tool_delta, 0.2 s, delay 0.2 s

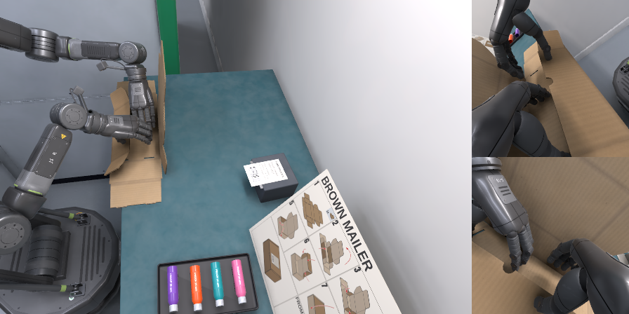R -251 754 643, 15 97 20, 94 -20 29, 60, tips 15 9 124, 21 84 125, 4 85 125, -13 85 121, -28 87 109. L -262 796 762, 2 100 -2, -25 2 97, 96, tips 16 9 122, 21 -106 124, 4 -106 125, -13 -107 121, -28 -103 103. Base. Camera 1671, 7 79 61, 100 -9 0

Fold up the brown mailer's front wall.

R506477467469504481525t499488500i500517500m500518500r500515500l500514495 L502502509497501501500t501499501i500500500m502504501r500500500l499499499 B500500500
